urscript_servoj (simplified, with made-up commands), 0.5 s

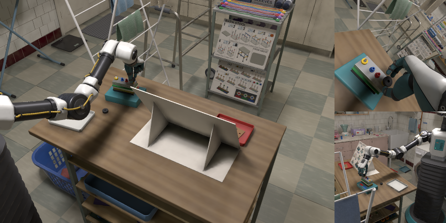R joints 51 32 59 31 -76 -15, 617 -504 130, -1 0 -100, 100 -3 -1, 33, tips 15 23 125, 23 70 126, 6 70 125, -10 39 64, -21 39 59. Torso joints 360. Base. Camera -612 -786 993, 76 7 -65, 9 -100 -1
servoj([0.8927, 0.5578, 1.0362, 0.5369, -1.3333, -0.2587])
rq_move(169)
set_thumb([0.015, 0.023, 0.125])
set_index([0.023, 0.070, 0.126])
set_middle([0.006, 0.070, 0.125])
set_ring([-0.010, 0.039, 0.064])
set_little([-0.021, 0.039, 0.059])
set_torso([0.360])
set_base([0.000, 0.000, 0.0000])

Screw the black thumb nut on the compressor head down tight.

servoj([1.0355, 0.5816, 0.8029, 0.7221, -1.3743, -0.6891])
rq_move(199)
set_thumb([0.015, 0.030, 0.125])
set_index([0.023, 0.065, 0.125])
set_middle([0.006, 0.067, 0.125])
set_ring([-0.010, 0.040, 0.066])
set_base([0.000, 0.000, -0.0002])
